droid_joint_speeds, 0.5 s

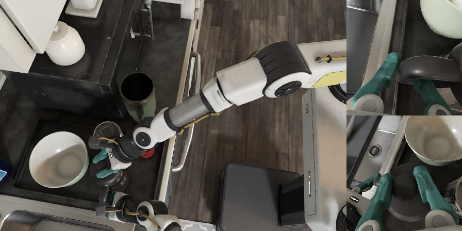R joints -23 70 2 57 51 5 124, 681 115 188, 67 38 -64, 50 -87 0, 25. L joints 44 104 67 73 -162 28 -101, 678 201 78, 82 -5 -58, -6 -100 0, 11. Torso joints 872. Camera 459 252 925, 7 -40 -92, -99 -17 0

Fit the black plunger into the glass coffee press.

[0.00, -0.02, 0.00, 0.01, 0.00, -0.01, 0.00, 0.30, 0.00, 0.00, 0.00, 0.00, 0.00, 0.00, 0.00, 0.51, 0.000]
